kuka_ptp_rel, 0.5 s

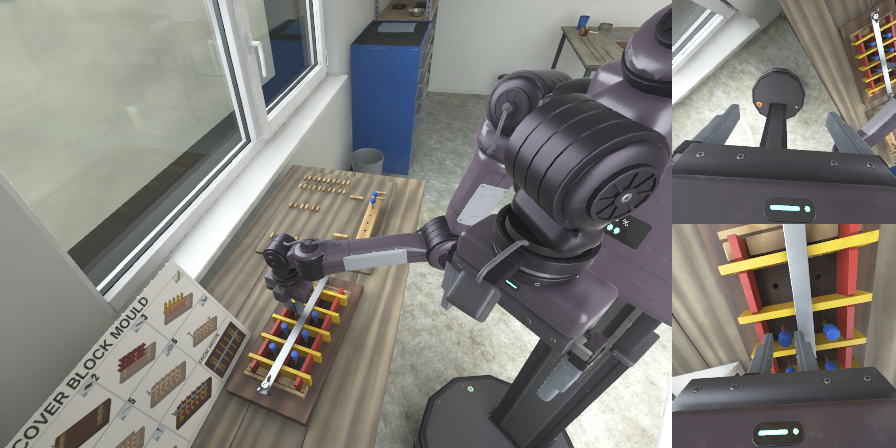R joints 12 6 32 75 23 -88 95, 431 -482 84, 0 1 -100, -49 87 1, 26. L joints 159 4 -126 110 -34 55 -157, 376 -24 520, 0 0 -100, 0 -100 0, 110. Torso joints 896. Base. Camera 602 56 854, -38 -64 -66, -84 55 -5

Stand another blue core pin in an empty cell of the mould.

R: PTP_REL {A1 -3.53, A2 0.63, A3 1.31, A4 7.62, A5 0.61, A6 -5.49, A7 -1.98}
R: GRIP(28.6)
L: PTP_REL {A1 0.05, A2 0.02, A3 0.09, A4 0.06, A5 -0.02, A6 0.00, A7 0.08}
